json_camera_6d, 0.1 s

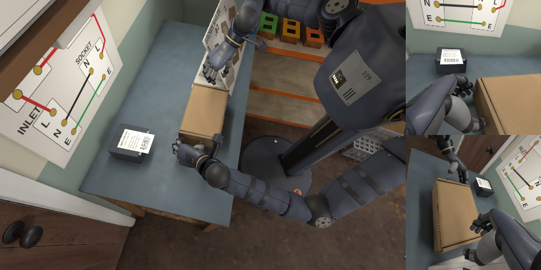R 63 -222 791, -3 42 91, -79 54 -28, 40, tips 15 20 124, 21 74 125, 4 75 125, -12 75 121, -27 77 109. L -44 30 763, 7 -29 95, 99 15 -2, 61, tips 15 -9 125, 21 -84 125, 4 -85 125, -12 -86 122, -27 -87 109. Base. Camera 751, 5 -46 -89
{"right": {"position": [0.063, -0.222, 0.791], "rotation": [0.609, 0.728, -0.316, -0.793, 0.543, -0.276], "gripper": 0.040, "thumb": [0.015, 0.020, 0.124], "index": [0.021, 0.074, 0.125], "middle": [0.004, 0.075, 0.125], "ring": [-0.012, 0.075, 0.121], "little": [-0.027, 0.077, 0.109]}, "left": {"position": [-0.044, 0.030, 0.763], "rotation": [0.141, -0.944, -0.298, 0.988, 0.155, -0.021], "gripper": 0.061, "thumb": [0.015, -0.009, 0.125], "index": [0.021, -0.084, 0.125], "middle": [0.004, -0.085, 0.125], "ring": [-0.012, -0.086, 0.122], "little": [-0.027, -0.087, 0.109]}, "base": [0.000, 0.000, 0.000]}

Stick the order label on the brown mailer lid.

{"right": {"position": [0.062, -0.223, 0.791], "rotation": [0.609, 0.728, -0.316, -0.793, 0.543, -0.276], "gripper": 0.040, "thumb": [0.015, 0.019, 0.125], "index": [0.021, 0.074, 0.125], "middle": [0.004, 0.075, 0.125], "ring": [-0.012, 0.075, 0.121], "little": [-0.027, 0.077, 0.109]}, "left": {"position": [-0.047, 0.034, 0.758], "rotation": [0.141, -0.944, -0.298, 0.988, 0.154, -0.020], "gripper": 0.057, "thumb": [0.015, -0.012, 0.125], "index": [0.021, -0.080, 0.125], "middle": [0.004, -0.081, 0.125], "ring": [-0.012, -0.082, 0.122], "little": [-0.027, -0.083, 0.109]}, "base": [0.000, 0.000, 0.000]}
